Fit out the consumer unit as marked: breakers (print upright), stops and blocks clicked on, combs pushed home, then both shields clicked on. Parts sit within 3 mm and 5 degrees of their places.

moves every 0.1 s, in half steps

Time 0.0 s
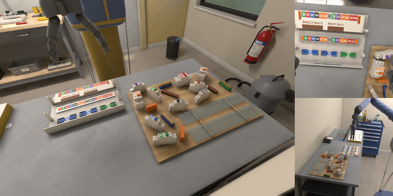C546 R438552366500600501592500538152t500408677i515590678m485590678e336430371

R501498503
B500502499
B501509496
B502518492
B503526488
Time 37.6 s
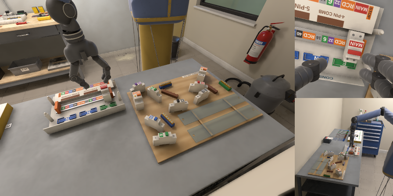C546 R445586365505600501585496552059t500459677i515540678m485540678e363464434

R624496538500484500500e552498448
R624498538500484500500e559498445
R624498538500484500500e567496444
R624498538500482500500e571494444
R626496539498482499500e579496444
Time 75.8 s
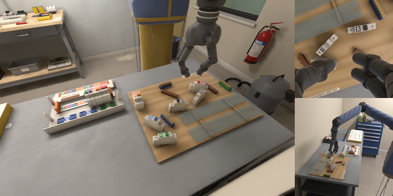C546 R544574362500600500400500506028t500474677i515524678m485524678e448450394

R501496503
hold
R503496502t500494500i500506500m500506500
R511488502t500486500i500515500m500515500
R521480502t500478500i500522500m500522500
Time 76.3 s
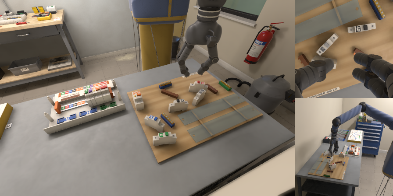C546 R545573362500600500400500505038t500469677i515529678m485529678e448449394

R536480500t500474500i500527500m500527500
R546486497t500473500i500528500m500528500
R540492498t500472500i500529500m500528500
R527496499498500499500t500478500i500523500m500523500
Rt500485499
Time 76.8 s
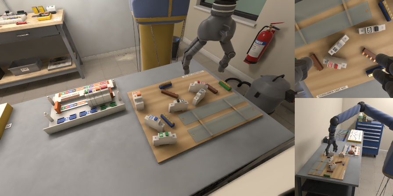C546 R554571361500600500400500506118t500429677i515569679m485569679e456448394

R503496502
hold
Rt500499500
Rt500501500
R503500502t500504500m500500499
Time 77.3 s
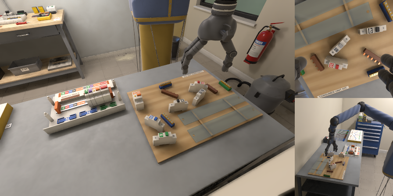C546 R554570361500600500400500505130t500422676i515575679m485575678e456448394

R503508502500494500500t500513500i500491499m500491499
R503518502500486500500i500489499m500489499
R505528503500478500500t500509500i500489499m500488500
R506534502500468500500t500505500i500488500m500487500
R508540503499458502500t500503500i500487500m500486500
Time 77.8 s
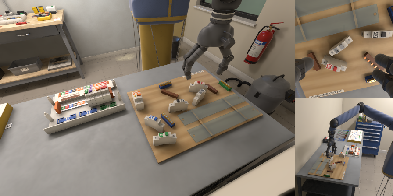C546 R555577361500600500401500489105t500435676i515563678m485562678e458451393

R508544503499450502500t500504500i500487500m500487500
R506544502500452500500t500507500i500487500m500487500
R507538500500458500500t500509500i500488500m500487500e519512496
R506532502500470500500t500509500i500488500m500489500e517510497
R506526502500480500500t500509500i500495500m500495500
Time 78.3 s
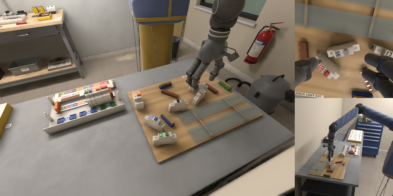C546 R556588361500600500413500451076t500445676i515544678m485543678e463453392

R503514502498488499500t500511500i500495500m500496500
R502504501t500512500
Rt500504500i500495500m500495500
Rt500501500i500499500m500500501
Rt500503500i500498500m500498500
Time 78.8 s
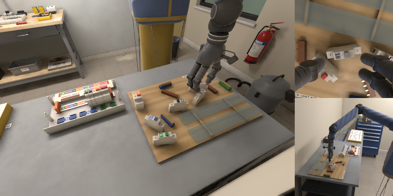C546 R556590360500600500415500447060t500456676i515538678m485538678e463454392

R502508504t500501500
R502520504t500505500i500498500m500497500
R502530501t500502500i500499500m500499500
R502532501t500514497i500490498m500490498
R502528501t500503500i500499500m500499500
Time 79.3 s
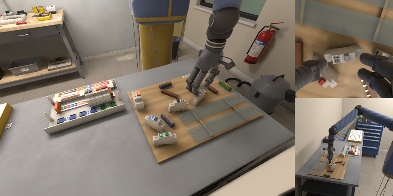C546 R556596360500600500415500447052t500461676i515536678m485536678e464458391

R503522502t500510498i500492499m500492499
R502512504t500496501i500504501m500504501
Rt500497501
Rt500495502i500505501
hold
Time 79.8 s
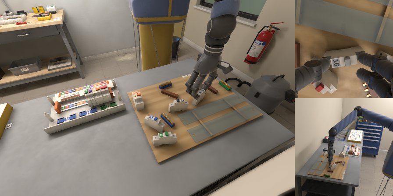C546 R556600360500600500415500447049t500463676i515535678m485535678e465460391

Rt500501500i500499500m500499500
Rt500510500i500490500m500490500
Rt500506498i500496499m500496499
Rt500517495i500488497m500488497
Rt500527489i500479493m500481493
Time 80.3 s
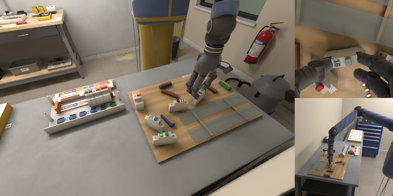C546 R556600360500600500415500447036t500471675i515532678m485527676e465461391

Rt500532487i500473491m500477492
Rt500528488i500472491m500483494
Rt500528488i500466489m500489497
Rt500526490m500495500
Rt500525490m500498501
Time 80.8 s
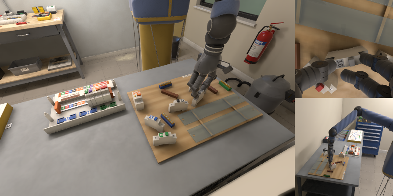C546 R556600360500600500415500447021t500477674i515535678m485505670e465460391

Rt500522491i500469491m500501501
Rt500519493i500471492m500504502
R502486501t500515495i500475494m500507503
R502468501t500512496i500476494m500507503
R503442502t500511496i500477494m500506502
R502420504t500511497m500504502
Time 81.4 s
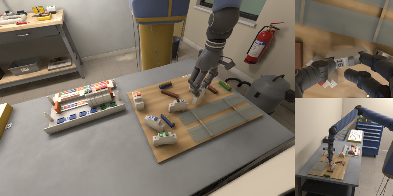C546 R557593360501600500415500447026t500476675i515535679m485512673e464456392

R483406503500514500500t500510497i500475493m500503501
R459402504502534501500t500511496
R433428503502554501500t500511496i500477494
R415466501500570500500i500478494m500502500e415500508
R410492502500576500500e413514507
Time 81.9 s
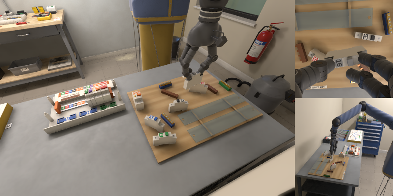C546 R543574361500600499402500481028t500474676i515533679m485515674e447447395

R416498503500578500500i500479494e418520507
R423498503500578500500t500513496i500478494m500499500
R427498504500578500500t500514495i500477493
R430496503500578500500t500515495i500476493m500497499
R433496503500578500500e446498516
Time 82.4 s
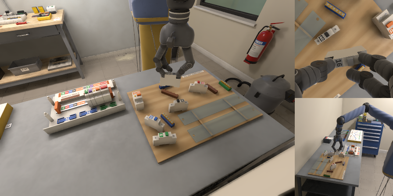C546 R522574361501600499414501552028t500474676i515534679m485515674e425453398

R435498504502578501500t500514495m500499500e455480520
R437496504500576500500t500514496e449496519
R439498505500576500500e441520516
R438498502500578500500t500513496i500477494m500501501e444514518
R440498500500578500500t500512496i500480495e455488523
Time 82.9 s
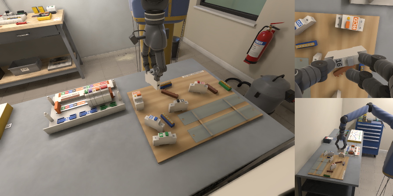C546 R504575361500600499471501596028t500474676i515533679m485514674e410452404

R442496504500578500500t500511496i500481495m500502500e455490523
R443494505500578500500t500510497i500482495m500502500e449508521
R443496502500578500500e445520521
R441498501500578500500i500479494e447520522
R442498504500578500500t500511496e450512524
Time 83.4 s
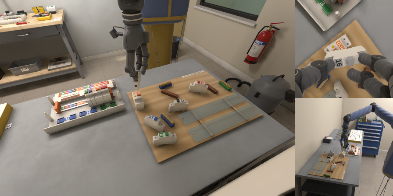C546 R487574361500600499542501591029t500473676i515533679m485516675e396452410

R442498504500576500500i500478494m500499500e460490526
R443496502498578499500t500512496e459492528
R443494502498578499500t500513496e452510528
R442496504500578500500e450520527
R438498502500578500500e449522529
